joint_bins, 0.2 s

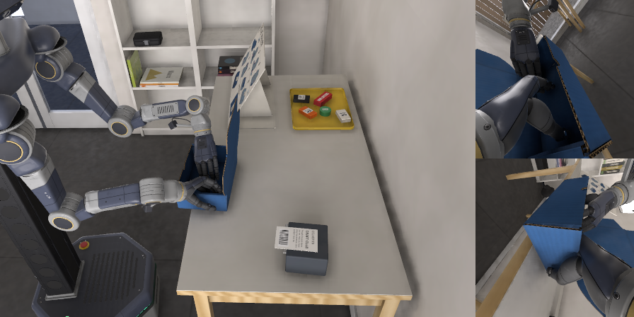R joints -10 13 20 95 34 -65 -107, 566 -176 822, 70 -19 -69, 25 97 -1, 21, tips 16 32 124, 21 69 125, 4 66 125, -13 63 122, -27 65 109. L joints -11 42 -4 60 39 -86 -85, 556 -20 815, 22 -5 -97, 15 99 -2, 96, tips 15 12 122, 21 -103 125, 4 -107 125, -13 -107 122, -28 -104 102. Torso joints 547. Base. Camera 600 -1073 1768, 4 76 -65, 99 -10 -5

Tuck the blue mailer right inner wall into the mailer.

128 128 128 130 128 127 129 14 128 128 128 128 128 128 128 128 128 128 128 128 128 128 128 128 127 128 129 128 128 128 230 128 128 128 128 128 128 128 128 128 128 128 128 128 128 128 128 128 128 128
